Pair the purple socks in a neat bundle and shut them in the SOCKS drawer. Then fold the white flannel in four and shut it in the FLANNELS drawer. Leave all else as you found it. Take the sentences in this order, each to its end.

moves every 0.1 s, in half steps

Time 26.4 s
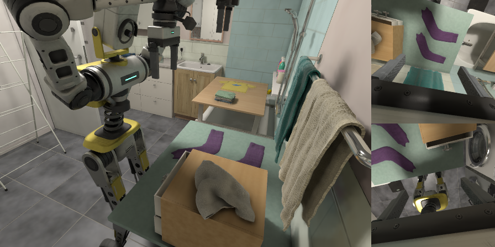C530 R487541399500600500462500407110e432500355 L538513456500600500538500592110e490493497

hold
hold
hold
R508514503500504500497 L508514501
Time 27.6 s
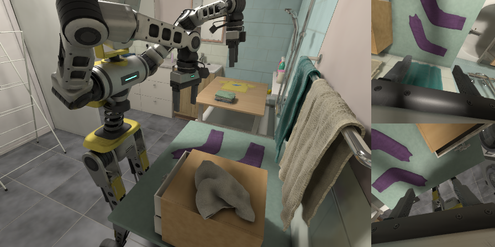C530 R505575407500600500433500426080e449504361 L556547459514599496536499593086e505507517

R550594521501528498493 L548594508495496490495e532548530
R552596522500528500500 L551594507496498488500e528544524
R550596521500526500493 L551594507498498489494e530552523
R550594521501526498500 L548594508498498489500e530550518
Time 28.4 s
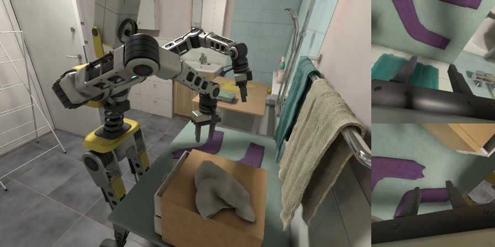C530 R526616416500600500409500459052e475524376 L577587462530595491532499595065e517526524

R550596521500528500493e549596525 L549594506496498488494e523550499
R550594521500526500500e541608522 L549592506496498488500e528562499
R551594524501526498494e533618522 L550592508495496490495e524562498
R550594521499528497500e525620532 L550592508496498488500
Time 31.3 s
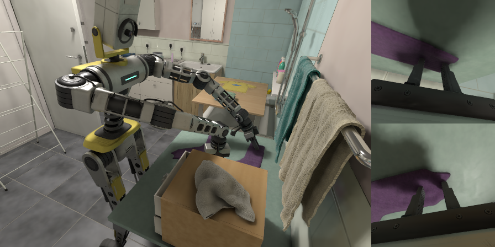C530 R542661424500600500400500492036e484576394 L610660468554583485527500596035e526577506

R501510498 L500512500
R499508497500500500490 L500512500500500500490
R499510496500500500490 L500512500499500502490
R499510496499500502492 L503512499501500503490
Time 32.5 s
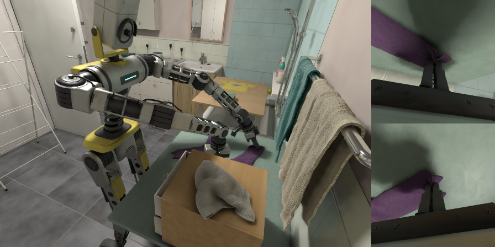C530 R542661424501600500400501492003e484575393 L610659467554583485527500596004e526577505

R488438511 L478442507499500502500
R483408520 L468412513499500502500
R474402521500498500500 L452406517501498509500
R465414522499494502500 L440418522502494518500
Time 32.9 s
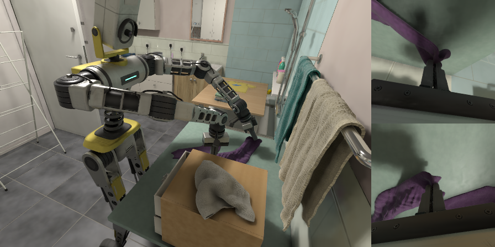C530 R540647426501600500400501492003e486562386 L605647469553583485527500596004e527563518

R459442520499490502500 L432442526506492527500
R456468519502490501500 L427468528506490534500
R454486516502490501500 L425484528506490538500e490474524
R456492517499488502500 L427490528506490538500e492480518
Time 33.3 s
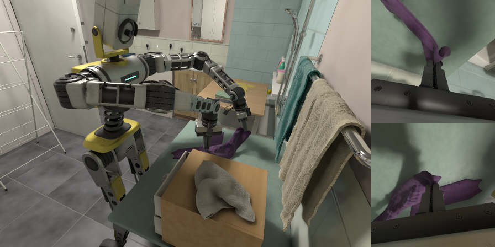C530 R530636431501600500401501485003e485554381 L589636475533594492520502598004e524554526

R456492517499488502500 L427492528508490539500e494484513
R454494516500488500500 L427494530509490537500
R450506523500490500500 L426506536507490534500
R445524532499492502500 L426524543505492529500
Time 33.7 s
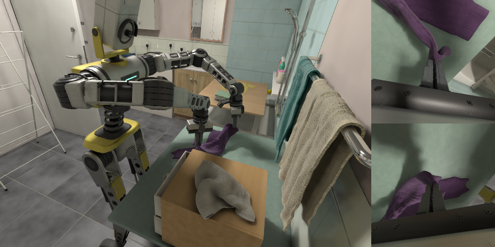C530 R520635435501600500403501477003e484551379 L574635482509600499512500599004e522552530

R445546538499494502500 L437546548502494520500
R449560540e508520532 L448560548
R456566538e507528534 L458566543501500503500e483534537
R463566536e506548525 L466566539e491524520
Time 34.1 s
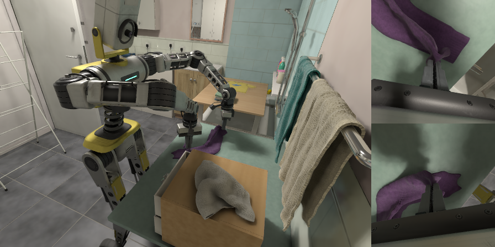C530 R509646443500600499403500474003e486555385 L562646492500600500510500600004e519557538

R469564530e501562515 L472564533e487526519
R476560521e499562510 L478558526e490528511
R485546514e495550503 L485546518
R491532508501498498510e496536501 L493532508500500500507
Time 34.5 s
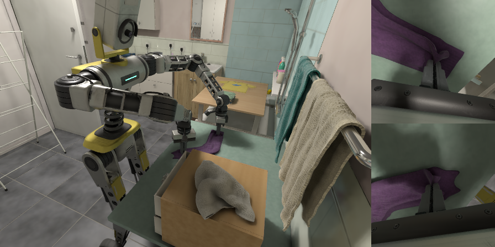C530 R504658448500600500403500474003e486567388 L557658498500600500510500600004e517562540

R493516502500500500507 L497518508500500500500
R491506497500500500521 L499508510500500500515
R487502496 L499506515
R487502496500500500516 L499504515500500500511
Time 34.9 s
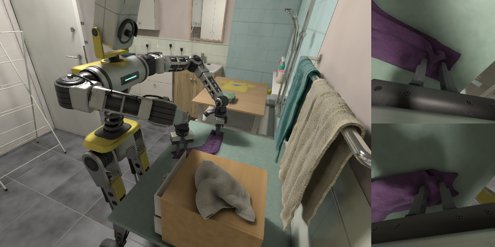C530 R502660448500600500403500474027e485569388 L557660499500600500510500599026e516563541

R489502496 L501504515
R491500497 L500502513
R494486498 L501490509
R497466497499498502505 L501474504
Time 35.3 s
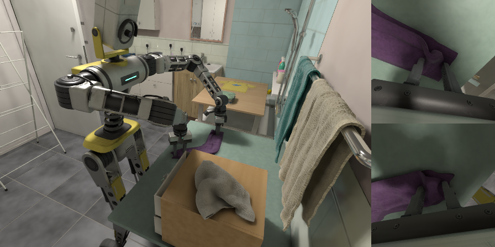C530 R500659447500600500403500474037e485568386 L557659502500600499510501600037e515562543

R495442490498492499500 L500452494502494501500
R491430478496484499509 L499438485502486501503
R486436466496474499500 L499448472500478500500
R482450458495466496509 L498468461500470500500
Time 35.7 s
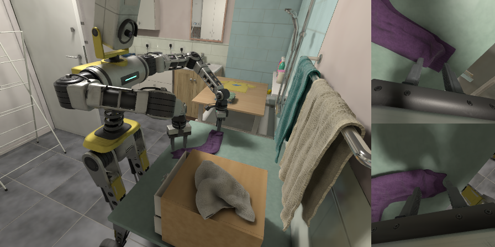C530 R498648444501600498406501466051e485559381 L557650500500600500503500600040e514559545

R480460453493462496500 L496480456499466502500
R480460453492462497508 L498482457500464500504e517488474
R482460454492464497500 L498480457500464500500
R483464452493464496505 L498480455500466500500
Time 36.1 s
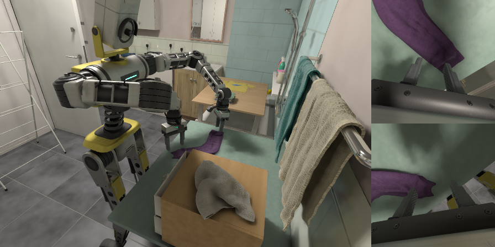C530 R494637433506600494421501439068e482549373 L557644490500600500475500597044e517556540

R482470447493464496500 L498482457500466500500
R481474445495462496500 L498480457500464500504
R482480441496462494500 L496482456500464500500
R484486440496464492500 L496482456500466500500
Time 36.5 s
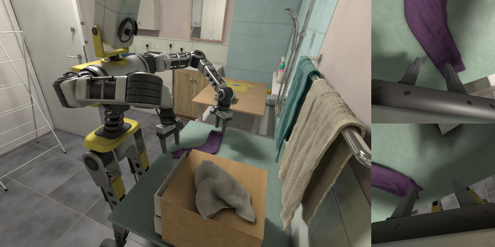C530 R490632422512599493440501420073e476542363 L556640480500600500451500587048e520555535

R485490438496464492500 L498484463500470500500
R483492437496464494500 L499486472498476499500
R485490438496464494500 L499492483500486500500
R485490438496464492500 L500498494500496500503
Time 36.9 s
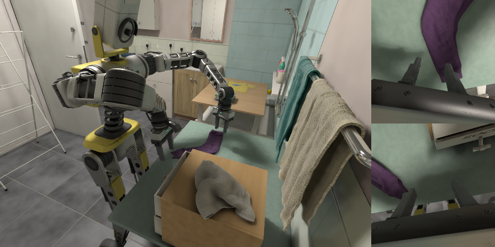C530 R487630408519598494464501407073e467538351 L556637474500600500437500577048e522554531

R486492436496462492500
R485492438496464492500e424506432
R488492449497470495500e424524436 Le501494498
R488496460497478497500e437528449 L500498500500500500503
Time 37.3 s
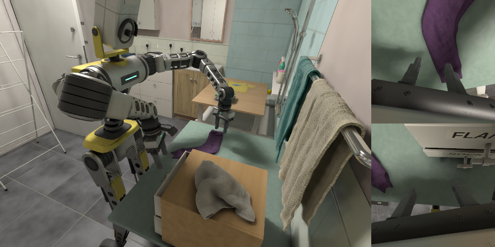C530 R484628396525597498489501401073e452539337 L556638474500600500437500577048e522554531

R495496477497486497500e465516473 L500498500500500500503
hold
R500500500500500500500
R500502500 L500502500
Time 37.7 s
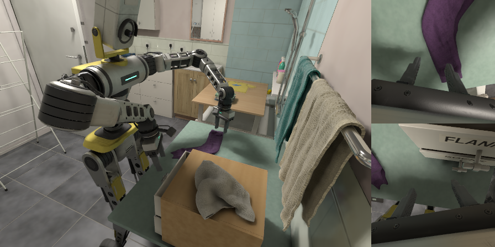C530 R483627393526596499495500400073e447541334 L556637474500600500437500577051e522553531

hold
hold
hold
B496500500
B484500500
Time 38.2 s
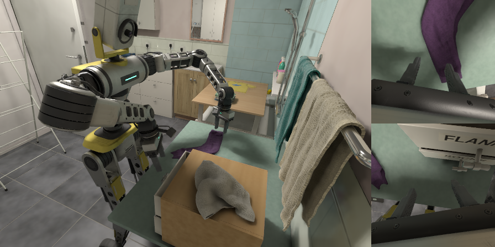C530 R482628393526597499495500400073e446541334 L555638474500600500437500577051e522553531

B468500500
B454500500
B446500500
B446500500
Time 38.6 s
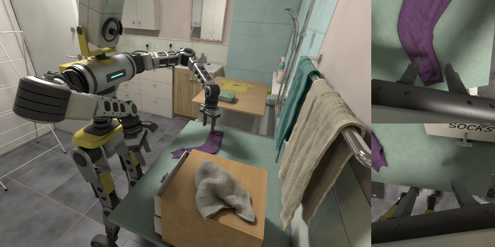C530 R464628401526597499495500400073e431541340 L536637482500600500437500577051e506553537

B453500500
B466500500
B483500500
hold
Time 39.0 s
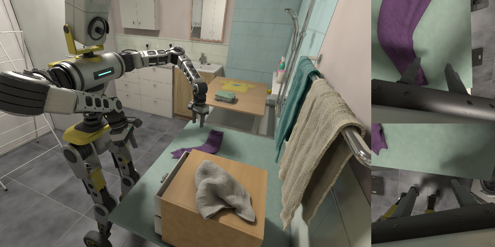C530 R452627406526596499495500400073e416541346 L524637487500600500437500577051e491553543

hold
hold
hold
hold
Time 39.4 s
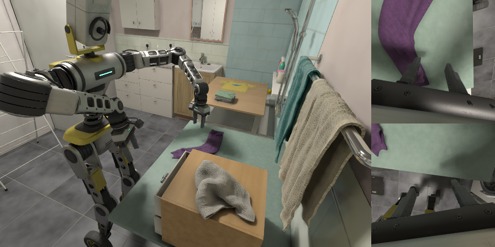C530 R453628405526597499495500400073e417541346 L526637486500600500437500577051e492553543

hold
R508504490499500496500e489516490 L504504493500486500500
R518510479501500492500e474532478 L510506484500470500500
R535518459501500485500e459542471 L514508477500458500500
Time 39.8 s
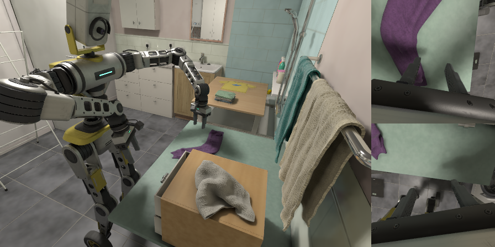C530 R455629402530595499495501400073e414544344 L527638484500600500426500568051e493554541

R549526443498500480500e451554471 L515510474500452500503
R556530434498500476500e443560470 L516512472500446500500
R558532429498500474500e443556476 L517512470500446500500
R559530427499500472500 L518510470500446500500
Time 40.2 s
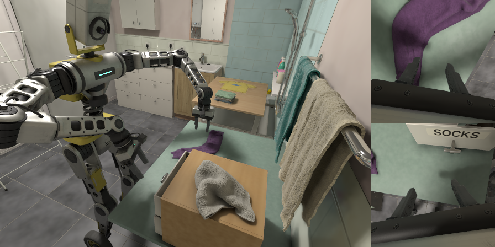C530 R467635388546589498495500400073e403555338 L530641478500600500406500535054e495555534

R558532429499500472500 L518512472500446500500
R558530433498500474500 L518512472500446500500
R553526438498500476500 L518512472501446498503
R539520452499500483500e480532497 L518512472501446498500
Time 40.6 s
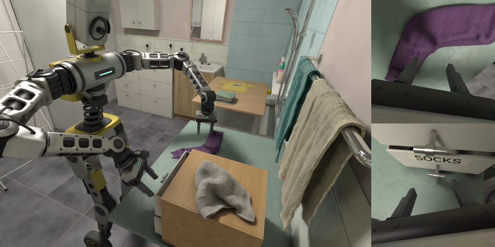C530 R479642374561579497495500400073e397561337 L534643472500600501400500495057e497557527

R525512470499500489500e482530498 L516510472498446499500
R511506487500500494500 L516510472498446499500
L518512472500446500500
R500500500 L518512472500448500500
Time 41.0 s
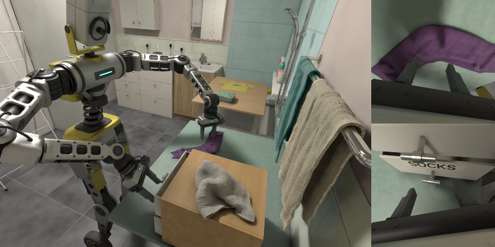C530 R481643372564577497495500400073e394566336 L538646466500600500410500457057e499560520

L516512472500448500503
L515510475500454500500
L511506480500464500500
L506504489501480498500
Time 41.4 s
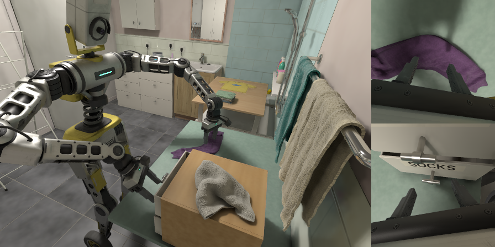C530 R481643371564577497495500400073e394565336 L540647461499600500427500432060e499563513

hold
hold
hold
hold
R506508502 L502512501
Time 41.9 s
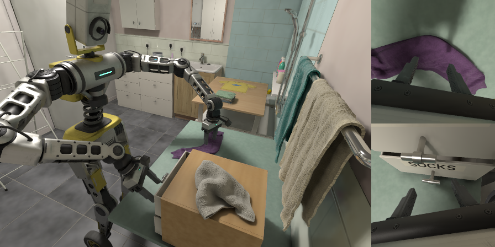C530 R481643372564577497495500400073e394565336 L540648461500600500428500431060e499563512

R512516502 L501526503500498500500
R516522501 L501544503
R519522500 L502552501500498500500
R520524503 L500544500
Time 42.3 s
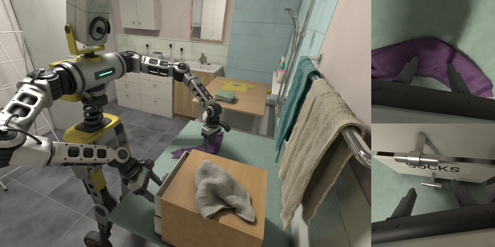C530 R485647372564577497495500400073e398568338 L541657462500600501429500430060e498568510

R520524503 L500532500
R516522501 L500522500
R515518501500500500479 L500518500500500500488
L499512502
